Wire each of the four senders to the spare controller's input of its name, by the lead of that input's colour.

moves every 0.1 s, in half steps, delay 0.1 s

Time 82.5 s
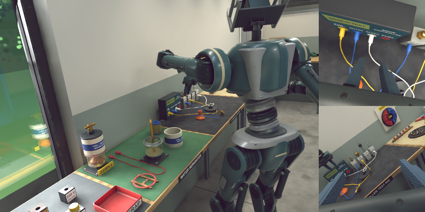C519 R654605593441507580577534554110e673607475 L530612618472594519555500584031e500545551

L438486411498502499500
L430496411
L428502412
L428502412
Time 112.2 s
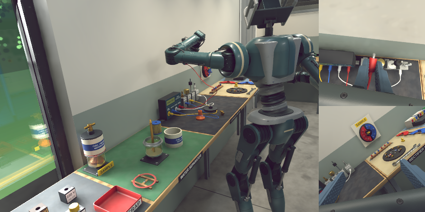C519 R692605649442507581578534553110e711607531 L536570657456582538565500576013e514546581

L573568554493494490500
L571570555493494491500
L566574552493494491500
L559580550493496491500
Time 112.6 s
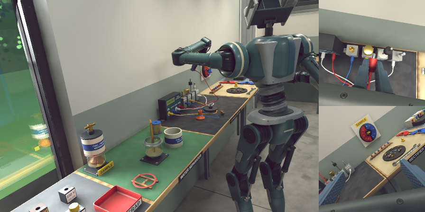C519 R692605649442507581578534553110e711607531 L551585669460586531561500579013e525551596

L552584546495496491500
L539590537495496491500
L527594530495496491500
L515596525495496491500
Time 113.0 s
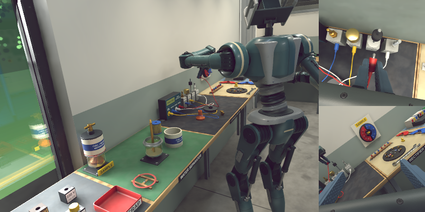C519 R692605649442507581578534553110e711607531 L562602678465590525558500581013e535559606

L505598517496496493500
L493596512496496495500
L485594506496498495500
L480586501498498494500
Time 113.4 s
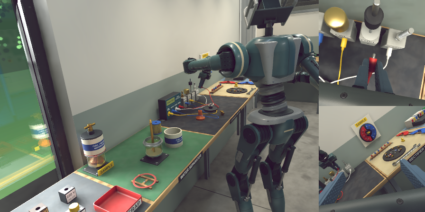C519 R692605649442507581578534553110e711607531 L563623683469593521556500583013e540568608

L479578498499498496500
L481560497499498498500
L487542497
L494520500
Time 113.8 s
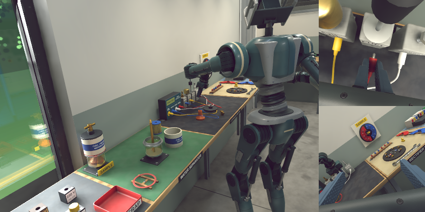C519 R692605649442507581578534553110e711607531 L559639683471594519554500584013e541575607

hold
L500500500
hold
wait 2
L498498501498500499500
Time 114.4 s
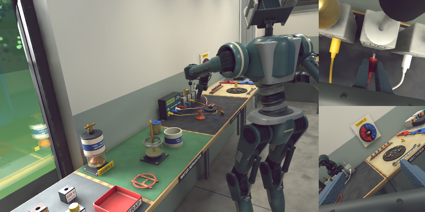C519 R692605649442507581578534553110e711607531 L558642682471594519554500584013e541576606

L494498500
L490498501
L488500501
L488500503
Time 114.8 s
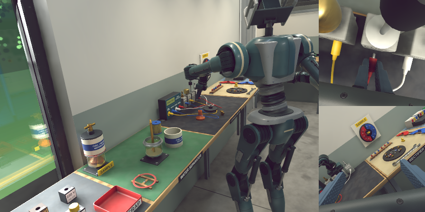C519 R692605649442507581578534553110e711607531 L557642682472594518554500584013e541576606

L491500505
L491500507
L491500507
L490500507
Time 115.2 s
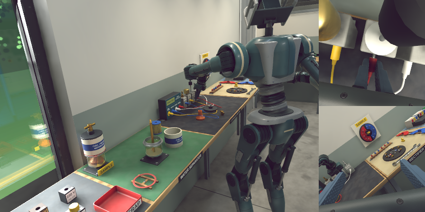C519 R692605649442507581578534553110e711607531 L555642683472594518554500584013e541576606

L488500508
L486500508
L484500509
L482500511
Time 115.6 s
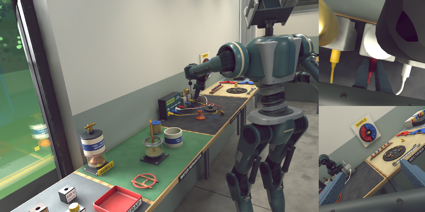C519 R693605649442507581578534553110e711607531 L554642684472594518554500584013e541576606

L482500511
L480500512
L477500515
L474500518
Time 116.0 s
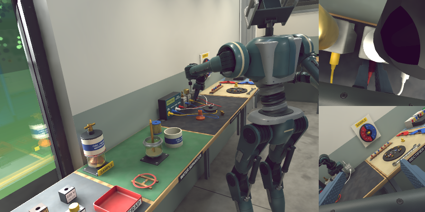C519 R693605649442507581578534553110e711607531 L553642684473595517555501584013e542576607

L470500519
L467500522
L497502503502500501500
hold
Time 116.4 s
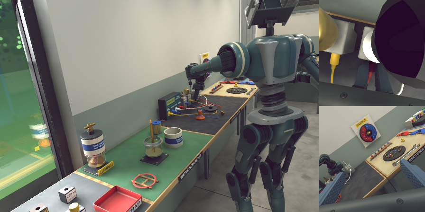C519 R693605649442507581578534553110e711607531 L553642684474595516555501584013e543576607

hold
hold
hold
hold
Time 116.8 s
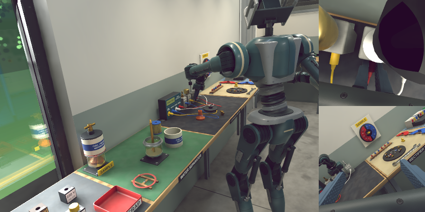C519 R692605649442507581578534553110e711607531 L553642685473595517555501584013e542576607

L499500498503500503500
L503500495
hold
hold
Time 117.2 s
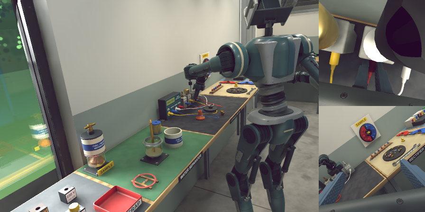C519 R692605649442507581578534553110e711607531 L553642685472594519555500584013e541576606

hold
L500498500500500500500
hold
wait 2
L501498498500500500518
